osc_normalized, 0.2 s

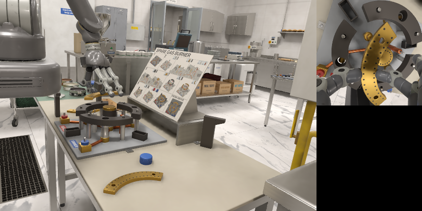R 354 243 162, 9 -19 -98, 43 -88 22, 24, tips 0 -25 158, 30 96 176, 0 22 161, -30 107 171. Base. Camera 66 -740 405, 49 83 -27, 87 -49 8

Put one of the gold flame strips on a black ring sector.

[-0.100, 0.192, -0.014, -0.015, -0.004, 0.164, 0.88, 0.000, 0.000, 0.000, 0.000, 0.000, 0.000, 0.000, 0.000, 0.000, 0.000, 0.000, 0.000, 0.000, 0.000, 0.000]
